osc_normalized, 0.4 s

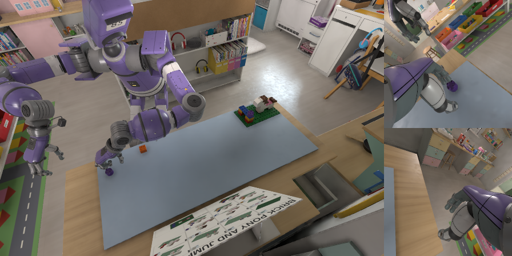R 556 -180 161, 0 0 -100, 95 -30 0, 51, tips 14 14 124, 23 80 126, 7 80 125, -10 40 66. L 500 3 74, -1 0 -100, -29 96 0, 51, tips 15 -14 124, 23 -80 126, 6 -80 125, -10 -40 66. Base. Camera 861 402 753, -64 -7 -77, -4 100 -5

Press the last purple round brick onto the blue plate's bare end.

[0.000, 0.000, 0.000, 0.000, 0.000, 0.000, -0.07, 0.000, 0.000, 0.000, 0.000, 0.000, 0.000, 0.000, 0.000, 0.000, 0.000, 0.000, 0.000, 0.090, -0.196, -0.128, 0.009, 0.001, -0.019, -0.06, 0.000, 0.000, 0.000, 0.000, 0.000, 0.000, 0.000, 0.000, 0.000, 0.000, 0.000, 0.000, 0.000, 0.000, 0.000]
